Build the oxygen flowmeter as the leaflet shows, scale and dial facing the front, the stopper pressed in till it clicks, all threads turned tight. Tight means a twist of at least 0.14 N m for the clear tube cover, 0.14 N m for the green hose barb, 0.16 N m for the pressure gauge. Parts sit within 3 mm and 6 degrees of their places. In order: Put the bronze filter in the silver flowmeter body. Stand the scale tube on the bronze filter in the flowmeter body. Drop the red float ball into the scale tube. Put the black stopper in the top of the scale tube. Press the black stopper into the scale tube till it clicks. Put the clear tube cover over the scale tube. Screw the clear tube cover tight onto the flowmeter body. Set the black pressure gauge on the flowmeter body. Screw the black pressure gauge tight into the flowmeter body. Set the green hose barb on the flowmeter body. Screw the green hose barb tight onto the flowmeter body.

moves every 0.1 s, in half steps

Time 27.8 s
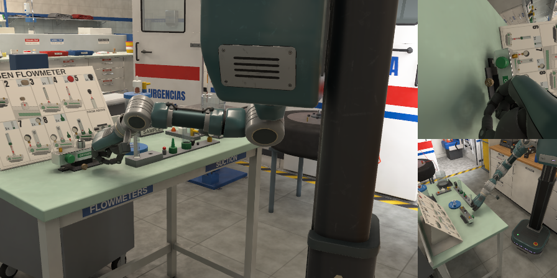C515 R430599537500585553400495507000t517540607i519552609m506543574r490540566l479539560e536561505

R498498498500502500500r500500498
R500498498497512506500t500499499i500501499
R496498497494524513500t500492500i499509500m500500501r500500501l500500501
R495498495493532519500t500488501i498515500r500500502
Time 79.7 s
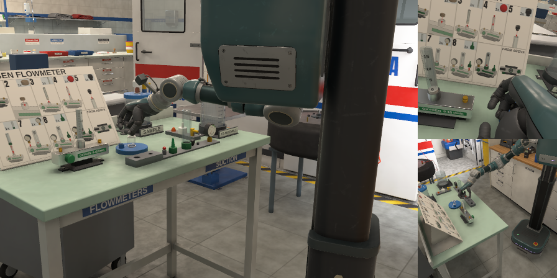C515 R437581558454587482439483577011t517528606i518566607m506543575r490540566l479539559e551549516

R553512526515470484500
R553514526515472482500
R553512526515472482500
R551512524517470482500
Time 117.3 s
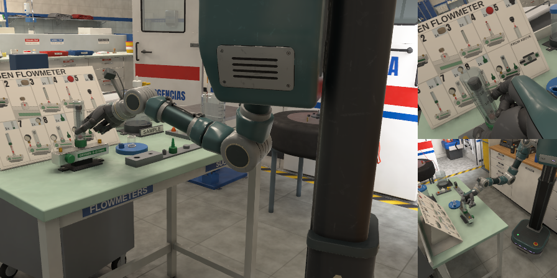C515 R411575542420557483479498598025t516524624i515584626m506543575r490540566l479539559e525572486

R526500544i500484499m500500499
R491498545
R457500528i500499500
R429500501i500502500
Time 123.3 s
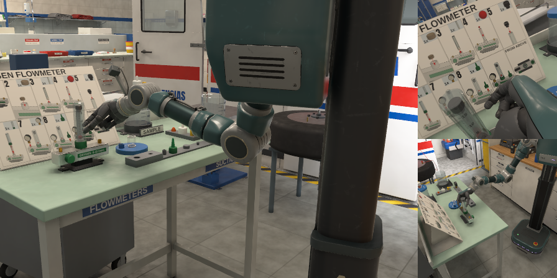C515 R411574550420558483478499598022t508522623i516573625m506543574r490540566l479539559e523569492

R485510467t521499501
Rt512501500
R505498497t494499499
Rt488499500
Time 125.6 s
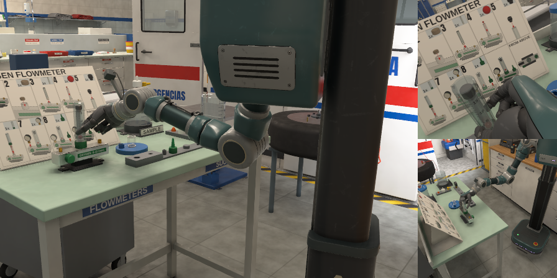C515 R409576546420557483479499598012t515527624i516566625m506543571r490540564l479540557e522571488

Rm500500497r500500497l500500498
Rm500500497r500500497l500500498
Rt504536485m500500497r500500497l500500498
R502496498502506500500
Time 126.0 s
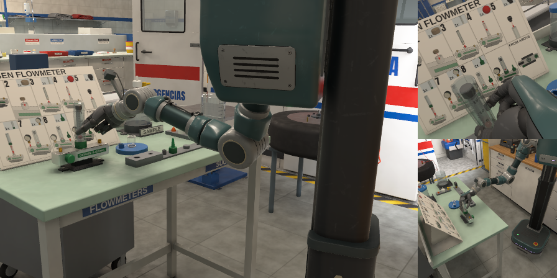C515 R409576546420557483479499598012t515528624i517566625m506543568r490540560l479540554e522571488

R502496498502518500500m500500497r500501497l500501498
R503498496500528500500e471516451
R503498494500534500500m500500497l500501498e473512453
R503498494502534500500t504532487i503470487m500501498r500501498e474508460
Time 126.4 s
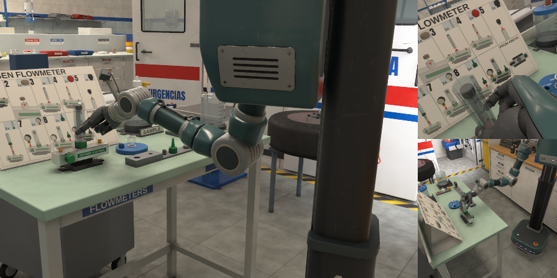C515 R409576546418557496495500600011t514529624i517566625m506544565r490541557l478541552e518573480

R505498497502534500500t504524492i501477492m500501498l500501498e475506464
R505498497502534500500t504523492i501478492l500501499e475504468
R505498497502534500500t505527491i503474490m500501499r499502499e474500474
R505500497502528498500t506530489i505471488e479498481
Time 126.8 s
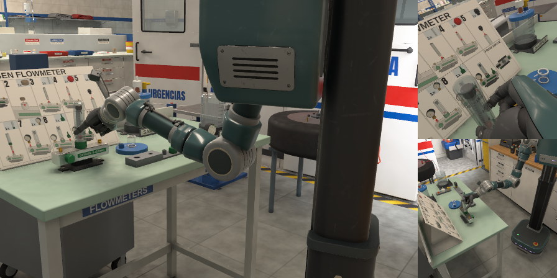C515 R409576545419557515517499599012t514529624i517567625m506545563r490542556l478542550e513574473

Rt506533486i504467485
Rt507534485i505466484
R506502501500504500500t508535485
hold
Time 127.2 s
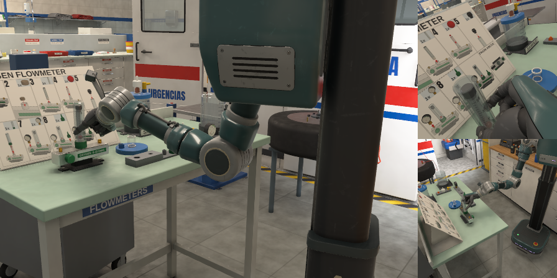C515 R409576545420557520523499597012t513529624i515567625m506545562r490543555l478542550e512574472

hold
R504500501t506527491i504474490
Rt502510498i501491498
Rt500499500i500501500
hold
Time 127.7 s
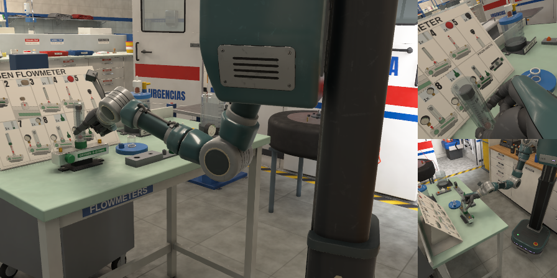C515 R409576546420557521524499597016t513525624i515567625m506545562r490543555l478542550e511574472

Rt500500499i500503500
Rt500500499i500503500
Rt500496499i500506500m500499502r500499501l500499501
Rt501493500i500507500m500499506r500499502l501497503
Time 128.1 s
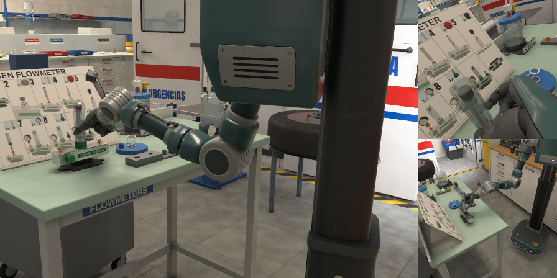C515 R409577546421557521525499597022t514521624i515572625m506545563r490542556l478541551e511574472

Rt501493500i500505500r500498506l500499504
Rt501497501i500502500m500500506r500499504l501498504
Rm500500506r500499507l501499505
hold
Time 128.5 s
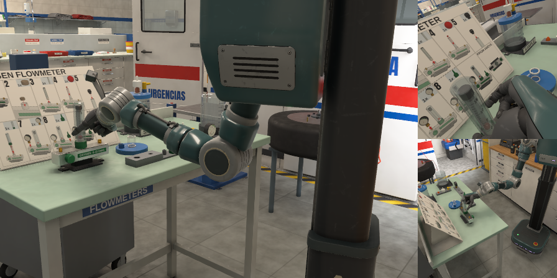C515 R409577546421557521525499597028t515517624i515576625m506544572r490541563l479539557e511574472

Rm500500503l500501503
Rr500500502l500500502
hold
Rt500501500m500500501
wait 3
R500498498
hold
hold
R513494494t500495500i500505500e518502517
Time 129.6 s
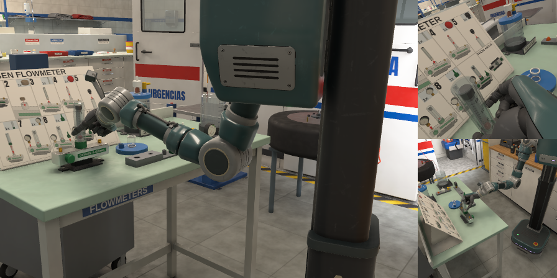C515 R409577546421557521525499597027t515518625i515576625m506544574r490540566l478539560e511574472

R526490492t500492500i500507500e536502530
R534488491e547502536
R537490494e547500534
R548492503500504500500e547502521
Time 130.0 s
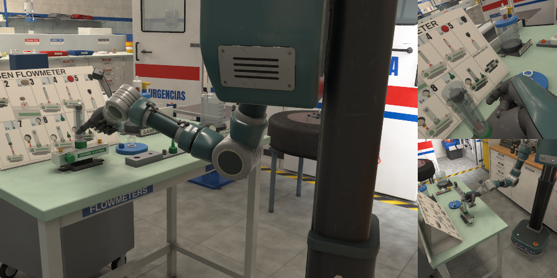C515 R415575545421557521525499597038t514510625i515583625m506544574r490540566l478539560e519574477

R562494516500508500500e544504503
R582500533500512500500e548508491
R594504549502512502500
R598506558502512502500
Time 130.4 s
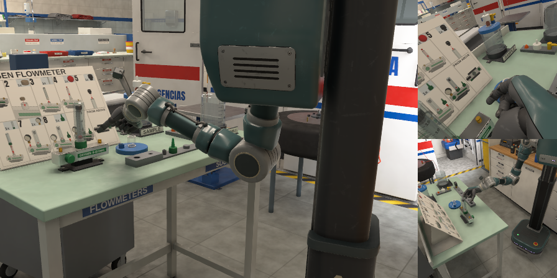C515 R430575551422556526531499595038t514510625i515583625m506544574r490540566l478539560e530575477

R600506562502512502500
R598506562502512500500e563492514
R596506561502514500500e562488516
R596506561502514500500
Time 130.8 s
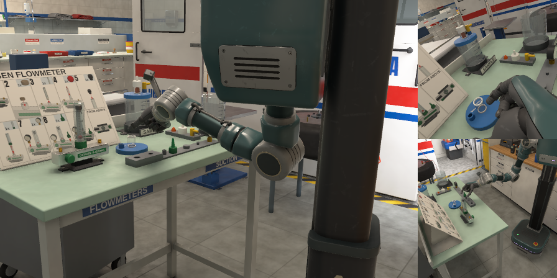C515 R450576564424555534539498592038t514510625i515583625m506544574r490540566l478539560e543574479

R596510561500512502500
R596510563500512502500
R596508563502512500500e549484514
R596508563502512500500e548482516
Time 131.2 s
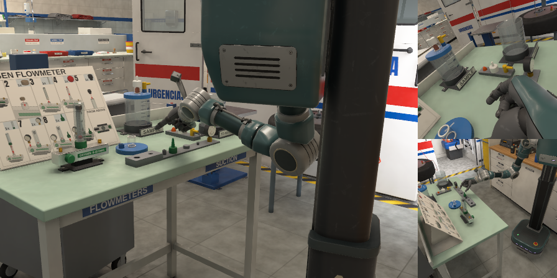C515 R469578578426555540546498589038t514510625i515583625m506544574r490540566l478539560e553571481

R596508563502512500500e544482517
R594508563500514502500e538482516
R594510563500514502500e534480515
R595508565502512500500e532480517
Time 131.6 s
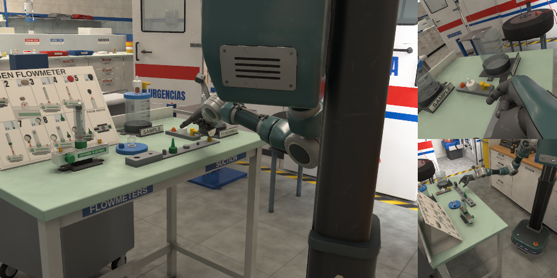C515 R488579591429554546554498584038t514510625i515583625m506544574r490540566l478539560e562568484

R594510563502512500500e530480519
R590508560502512500500e525480520
R583508555502514502500e517482519
R566504543502514500500e506490515
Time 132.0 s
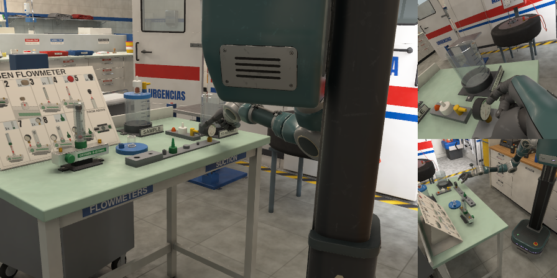C515 R506581604433552552560498580038t514510625i515583625m506544574r490540566l478539560e567564488

R546502527500512500500e497498510
R522500514500508500500e493500505
R508500503e493500503
hold
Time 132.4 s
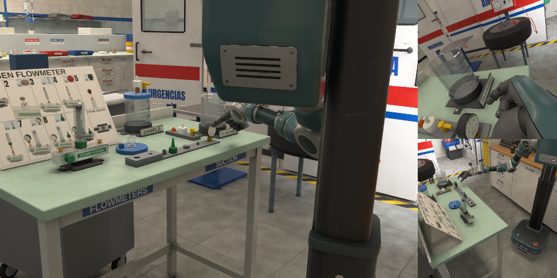C515 R513582609436552556565498576038t514510625i515583625m506544574r490540566l478539560e567563489

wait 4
R498498498
hold
hold
hold
R486510510
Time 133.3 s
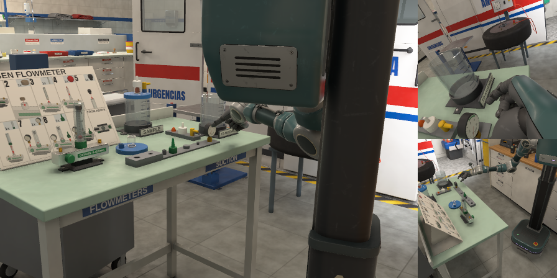C515 R512582608436552556565498576038t514510625i515583625m506544574r490540566l478539560e567563489

R473522520
R468528525500498502500
R470526522
R479518515
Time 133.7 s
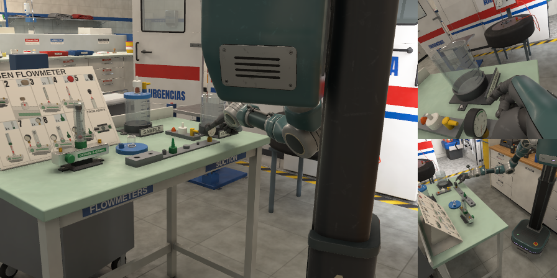C515 R507587613435552556564499577038t514510625i515583625m506544574r490540566l478539560e560564492

R482514509
R486512510
R486510510
R493506505
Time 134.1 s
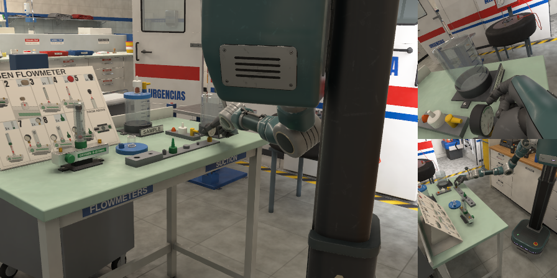C515 R504590616435552556564499577038t514510625i515583625m506544574r490540566l478539560e555565494

hold
hold
hold
R500498498
Rt500507500i500495500
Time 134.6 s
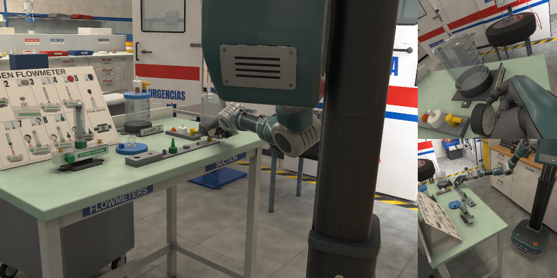C515 R503590616435552556564499576038t514510625i515583625m506544574r490540566l478539560e554565495

hold
Ri500495500
Rt500504500i500495500
Rt500499500i500495500
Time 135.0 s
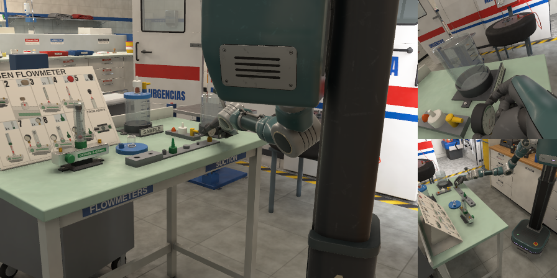C515 R503590616435552556564499576029t514516625i515577625m506544574r490540566l478539560e554565495

Rt501500500i500499500
Rt501506499i501494499m500500499r500500499l500501499
Rt501513498i501490498m500500497r500500497l501500497
Rt501515498i501487498l501501497
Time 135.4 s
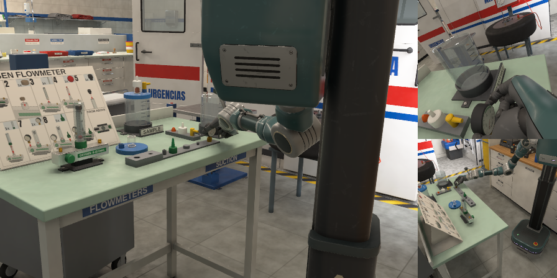C515 R503590616435552556564499576027t515517624i515575625m506544572r490541564l479539558e554565495

Rt501514498m500500497r500500497
R501490496t501515497i501485497m500500497r500500497l501501498
R500476498m500500497l500500498
R490466486m500500497r500500497l500500498e512494504
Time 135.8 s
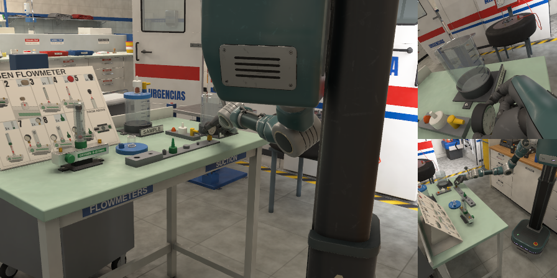C515 R503588616435552556565499576026t515518624i514575625m506544569r490540561l479540555e555565495

R471466467e501506492
R448474443m500500497r500501497l500501498e486520474
R430478429e469528463
R419480419m500500497r500501497l500501498e462530458
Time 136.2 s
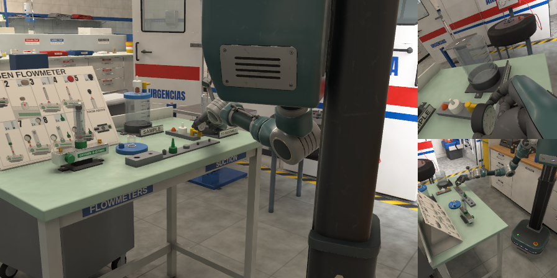C515 R492583605435552556565499576027t515518624i514575625m506544565r490541558l478541553e553568490

R418482417e458530457
R420484417e454526457
R419482419i503485498m500501498r500501499l500501499e452522458
R420484417e450520458
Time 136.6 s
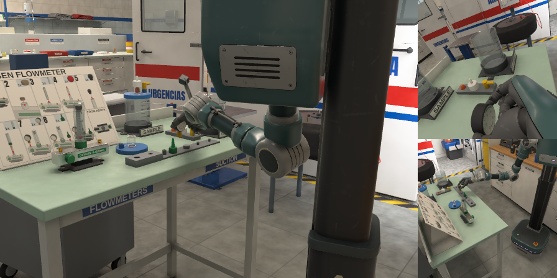C515 R476580589435552556565499576027t515518624i515575625m506545563r490542556l478542551e544574480

R418486417e448518458
R417486419e458512471
R419486419e472504488
R419486419e481500503
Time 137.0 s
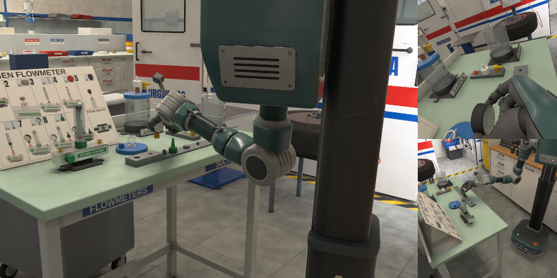C515 R459578572435552556565499576027t514518624i515575626m506545562r490542556l478542551e535576474

R419486419e480496513
R417488420e468496511
R417488420e460496510
R415490420e452494511
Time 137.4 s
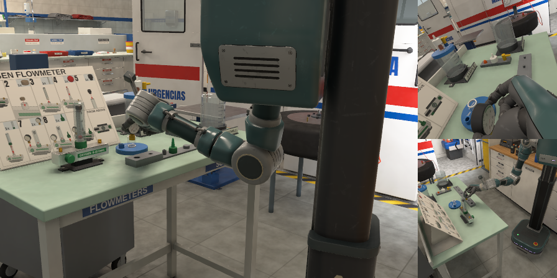C515 R442576556435552556565499576027t514518624i515575626m506545562r490542556l478542551e529576475

R415488422500498498500e451490519
R415488424e440488511
R412488426e433486512
R408490425e429480515
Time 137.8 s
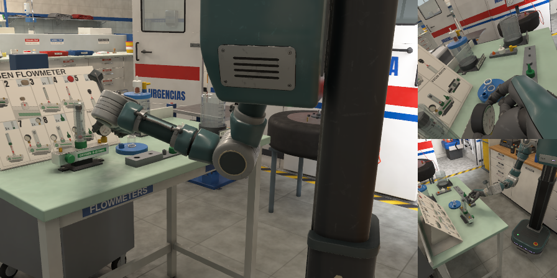C515 R424574541436553556565499576027t514518624i516575626m506545562r490542556l478542551e517574477

R407490431e425472529
R408492439e420468520
R406494451e413468499
R417496471e423470486
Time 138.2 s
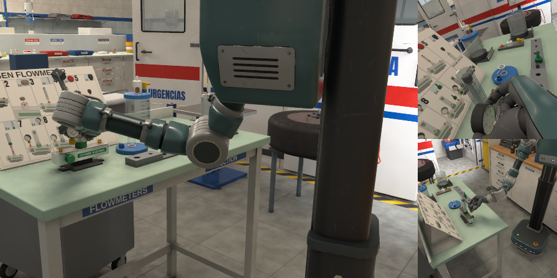C515 R404573531436553555565499576027t514518624i516575626m506545562r490542556l478542551e501568480

R439498499e444474495
R470500514
R490500511
hold
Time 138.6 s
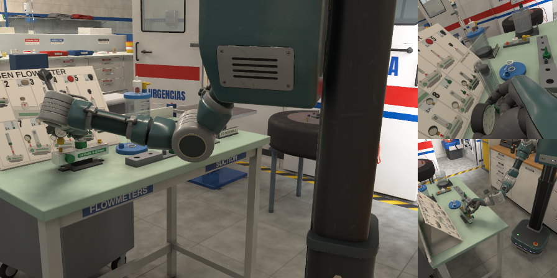C515 R398574533435553555565499576027t514518624i516575626m506545562r490542556l478542551e494564479

hold
hold
R498508498
R496516497500502500500
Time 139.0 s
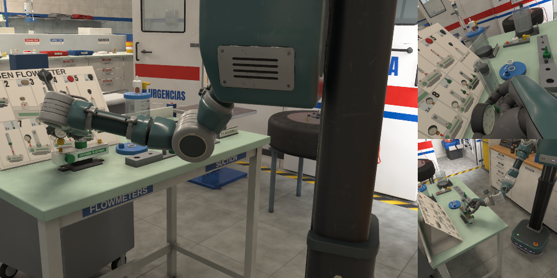C515 R398575533435553555565499576027t514518624i516575626m506545562r490542556l478542551e494564479

R497518495
R499514496
R503512496
R502512498
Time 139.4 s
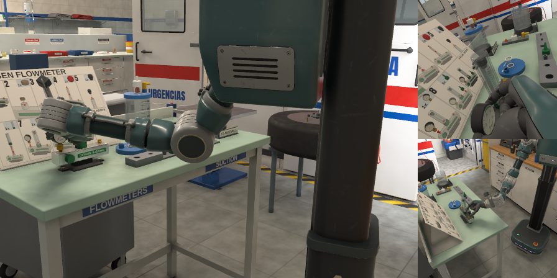C515 R398578532436553556565499576027t514518624i516575626m506545562r490542556l478542551e493564478

hold
hold
R500500498
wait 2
Rt501507499i500492499
Rt499500500i499500500
Rt500499500i500501500
Rt500499500i501501500
Rt500498500i501502500
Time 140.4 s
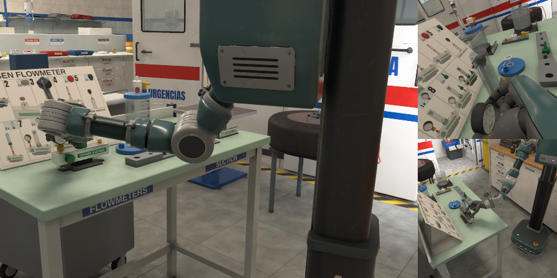C515 R398579532436553555565499576030t515516624i516577626m506545562r490542556l478542551e493565478

Rt500497500i500503500
Rt500495500i500505500m500499504r500500503l501498502
Rm500498507r500499504l500499503
Rm500499508r500497504l501498506
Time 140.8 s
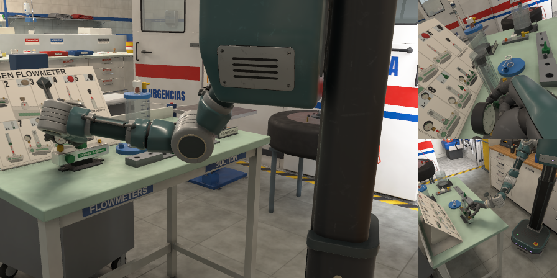C515 R398579532436553555565499576036t514512624i516582626m506543568r490542559l478541553e493565478

Rm500500506r500499505l500500504
R505498493500500498500m500500505l500500502
R514494488499498496500i499500500r500500504l500500502
R519490485498492490500m500500502
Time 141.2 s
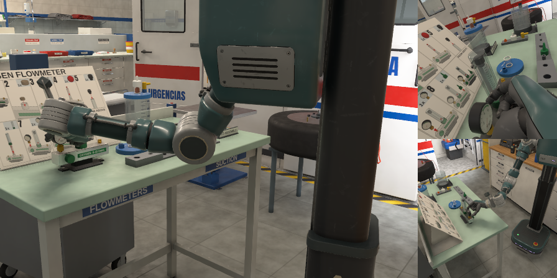C515 R399578531436555554564499577037t515511624i515583626m506543574r490540564l478540557e494565478

R516490488495486479500r500500502e515500521
R512492490494482471500l500500501e512494530
R510490487493480469500e508492528
R511490483492478471500
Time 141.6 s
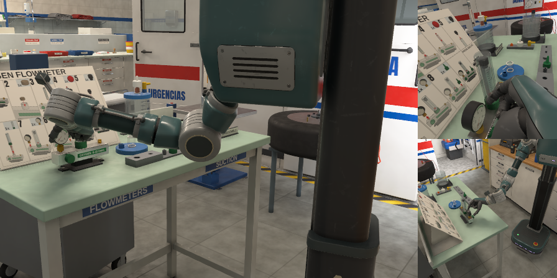C515 R402577528442569544553491584037t515511624i515583626m506543574r490540566l478540559e497565483

R509490479492478471500l501499501
R508492477493480469500
R502492474493480469500
R500492474493478469500
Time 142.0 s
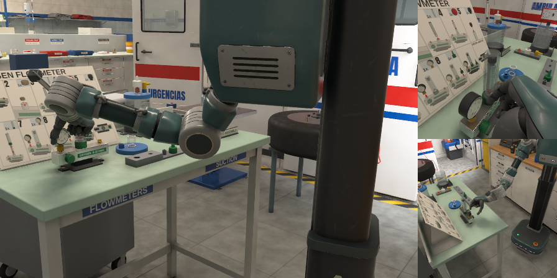C515 R403576524453582532537486592037t515511624i515583626m506543574r490540566l479539559e497564485

R498492475492478471500
R495494479492478471500
R493498483493480469500
R490498488493480469500e473476516
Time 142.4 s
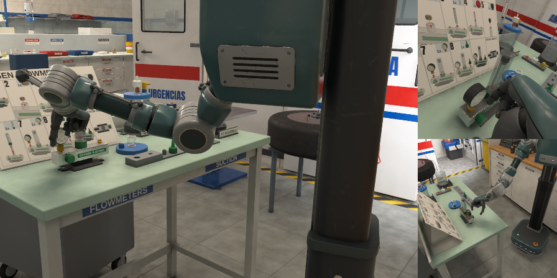C515 R402576520468592521520484597037t515511624i515583626m506543574r490540566l479539559e493561486

R487498494492478471500
R490498500493484477500
R496500499498492488500
hold
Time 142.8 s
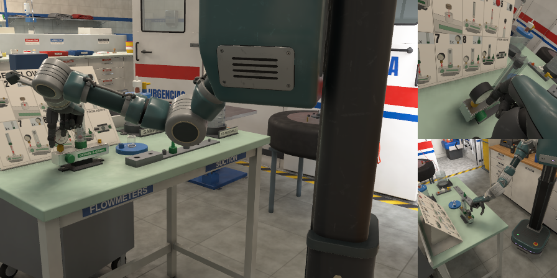C515 R401576519479597516509486599037t515511624i515583626m506543574r490540566l479539559e489557489

hold
hold
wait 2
R489498494
R475498490
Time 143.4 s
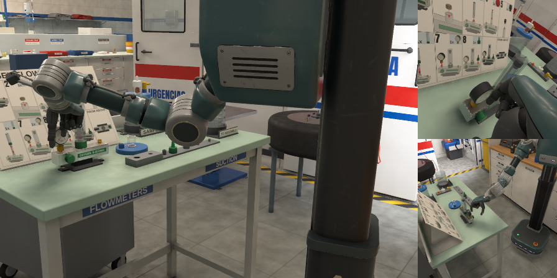C515 R400576519479596516509486599037t515511624i515583626m506543574r490540566l479539559e489557488

R465498493
R464500500
R468498513i501500500
R472500524
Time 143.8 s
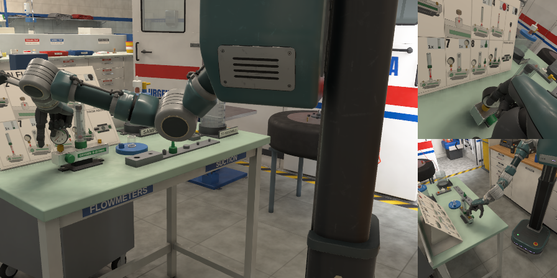C515 R393576519479596516509486599035t515511624i514580626m506543574r490540566l479539559e482553486

R485500532
R498500536498500500500i501504499
R513500536
R524500530500500500500i500505500
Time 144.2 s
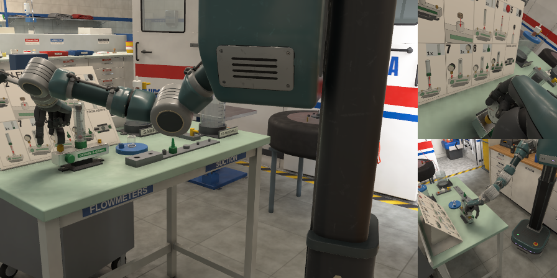C515 R391577526479597515508486599035t515511624i516580625m506543574r490540566l479539559e481551488

R533500521
R539500510i499504500
R539498496i499502500
R535500481
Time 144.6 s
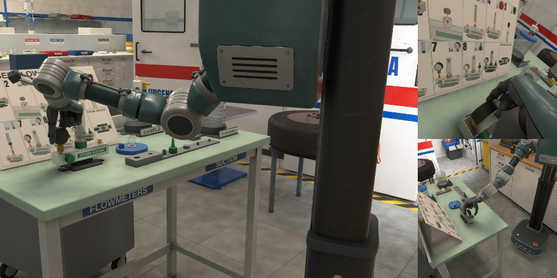C515 R398577529479597516509486599038t515511624i516585625m506543574r490540566l479539559e487554491

R527498470i499499500e518512501
R518498464
R506500462i499496500
R494500461i499495500
